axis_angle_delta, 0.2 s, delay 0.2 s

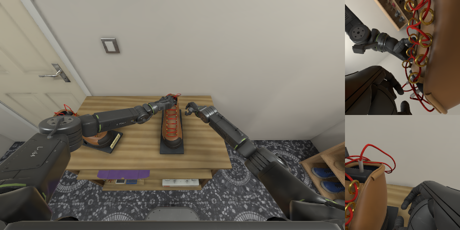R 658 -80 124, 19 58 -79, 98 -19 10, 6, tips 15 26 90, 15 53 92, 5 36 63, -9 33 56, -18 33 50. L 670 20 225, 97 -24 -7, 24 97 0, 6, tips 14 -26 90, 15 -53 92, 5 -37 62, -8 -34 56, -18 -33 50. Base. Head 0 50. Camera 132 0 718, 64 0 -77, 0 -100 0

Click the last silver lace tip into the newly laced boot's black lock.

right position: 0.0 0.2 -0.2; rotation: 0.42 0.65 -0.63 2.4; gripper: 0.6; thumb: 0.0 0.0 0.0; index: -0.1 0.1 0.0; middle: 0.0 0.0 0.0; ring: 0.0 0.0 0.0; little: 0.0 0.0 0.0
left position: 0.3 0.0 -0.1; rotation: -0.15 0.74 0.66 0.2; gripper: 0.6; thumb: 0.0 0.0 0.0; index: 0.0 0.0 0.0; middle: 0.0 0.0 0.0; ring: 0.0 0.0 0.0; little: 0.0 0.0 0.0
base: 0.0 0.0 0.0
head: -0.1 0.0
